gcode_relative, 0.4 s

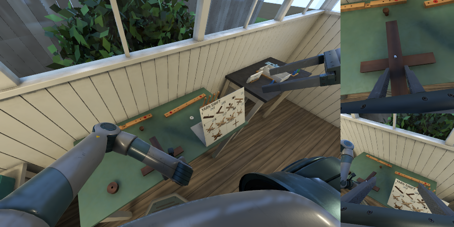R 383 -467 562, 62 47 -63, 59 -81 -2, 128. L 361 -67 80, 49 14 -86, 28 -96 0, 44. Base. Head -16 50. Camera 128 -25 807, 62 -18 -76, -27 -96 0

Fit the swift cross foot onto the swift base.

T2 G91 G1 X-0.3 Y-0.1 Z-37.5 A0.5 B0.1 C0.0 S33.5
